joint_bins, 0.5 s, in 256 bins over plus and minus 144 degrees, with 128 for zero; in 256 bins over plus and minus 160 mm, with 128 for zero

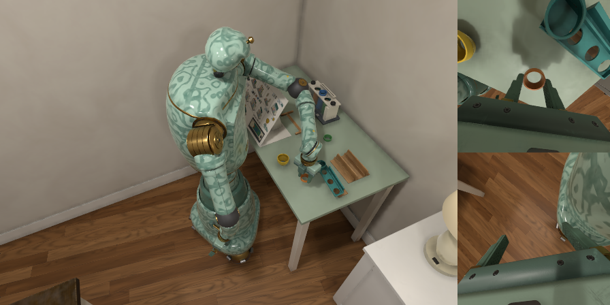R joints 25 26 -124 52 -121 30 -117, 22 -299 480, -41 -5 -91, 20 97 -14, 110. L joints 76 2 -101 78 97 -88 160, 425 -45 822, 1 -1 -100, 80 -59 1, 41. Torso joints 351. Base. Camera 331 -857 1956, -19 61 -77, 98 21 -8

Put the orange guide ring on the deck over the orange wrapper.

128 128 128 128 128 128 128 255 135 146 129 148 134 124 121 73 128 128 128 128
